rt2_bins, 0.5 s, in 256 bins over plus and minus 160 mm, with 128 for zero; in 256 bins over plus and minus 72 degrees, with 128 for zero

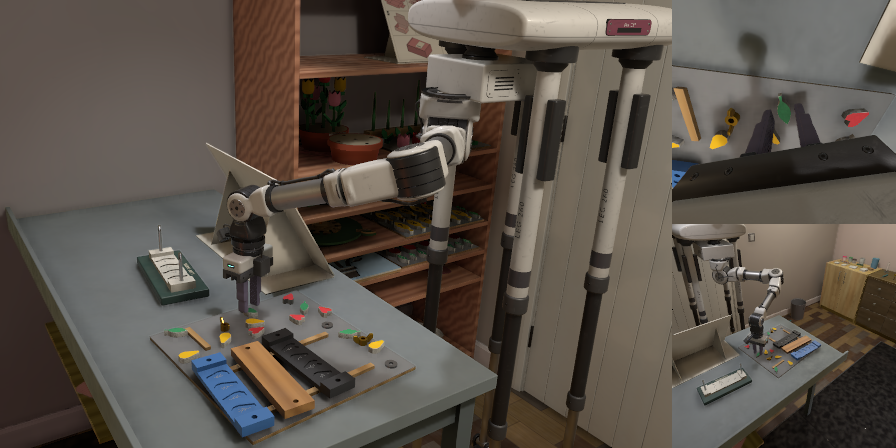R 712 -18 37, 0 0 -100, -86 -52 0, 29. Base. Camera 1135 1133 677, -45 -82 -35, -88 47 3

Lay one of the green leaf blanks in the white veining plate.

0 128 128 120 128 128 128 209 128 128 128
